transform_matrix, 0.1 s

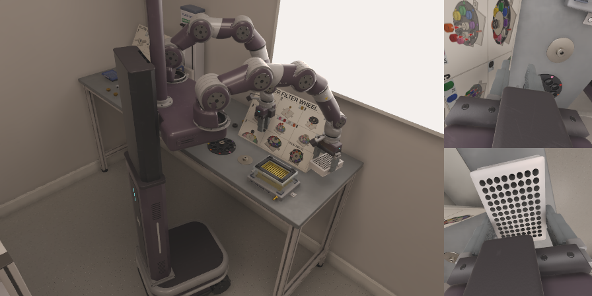R 557 -302 104, 2 0 -100, 12 -99 1, 84. L 438 6 133, 0 1 -100, -95 -32 0, 29. Base. Camera -401 -1098 1014, 39 70 -59, 89 -46 4
right matrix: 0.992 0.124 0.016 0.557 0.124 -0.992 -0.005 -0.302 0.016 0.007 -1.000 0.104; gripper: 0.084
left matrix: 0.322 -0.947 0.002 0.438 -0.947 -0.322 0.008 0.006 -0.006 -0.004 -1.000 0.133; gripper: 0.029
base: 0.000 0.000 0.000

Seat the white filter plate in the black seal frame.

right matrix: 0.991 -0.137 0.002 0.532 -0.137 -0.991 -0.004 -0.292 0.002 0.004 -1.000 0.142; gripper: 0.074
left matrix: 0.322 -0.947 0.003 0.438 -0.947 -0.322 0.007 0.006 -0.006 -0.005 -1.000 0.133
